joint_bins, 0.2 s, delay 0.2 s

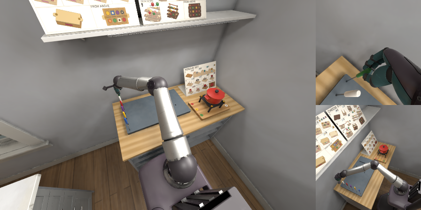R joints 6 66 42 55 -63 34 33, 789 171 191, 6 1 -100, 98 19 6, 2, tips 15 38 124, 24 59 126, 6 50 125, -10 38 59, -21 40 54. Torso joints 809. Base. Camera 16 124 831, 60 -26 -76, -39 -92 0

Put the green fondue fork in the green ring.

129 123 131 127 132 134 123 0 128 128 128 128 128 128 128 128 128 128 128 128 128 128 128 128 128 128 128
